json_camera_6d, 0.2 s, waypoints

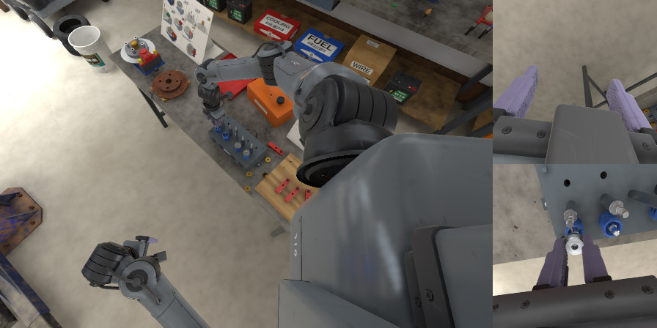R -141 -196 1011, 0 38 93, 71 65 -27, 23. L -301 291 657, 0 38 93, 9 -92 37, 94. Base. Head -85 68. Camera 1020, 0 -38 -93
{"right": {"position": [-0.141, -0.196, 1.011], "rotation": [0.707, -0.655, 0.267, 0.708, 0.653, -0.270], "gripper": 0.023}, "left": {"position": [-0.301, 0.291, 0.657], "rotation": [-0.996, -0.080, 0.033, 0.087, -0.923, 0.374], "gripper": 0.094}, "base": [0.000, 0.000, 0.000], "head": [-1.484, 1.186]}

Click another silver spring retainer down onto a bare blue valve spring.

{"right": {"position": [-0.141, -0.194, 1.015], "rotation": [0.706, -0.655, 0.267, 0.708, 0.653, -0.270], "gripper": 0.000}, "left": {"position": [-0.301, 0.291, 0.657], "rotation": [-0.996, -0.080, 0.033, 0.087, -0.923, 0.374], "gripper": 0.094}, "base": [0.000, 0.000, 0.000], "head": [-1.483, 1.186]}
